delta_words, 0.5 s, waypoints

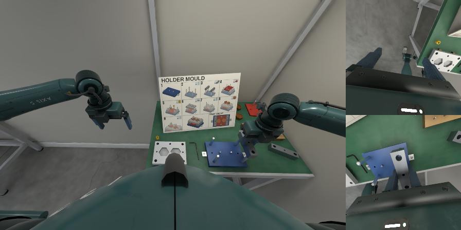R 313 435 236, 0 100 0, 100 0 -2, 28. L -243 396 294, 0 100 0, 100 0 -1, 110. Base. Camera 557, 0 74 67, 100 0 0

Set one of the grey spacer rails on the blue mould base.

R down 7 near 1 tipaway 0 close 28 L right 0 B500500500
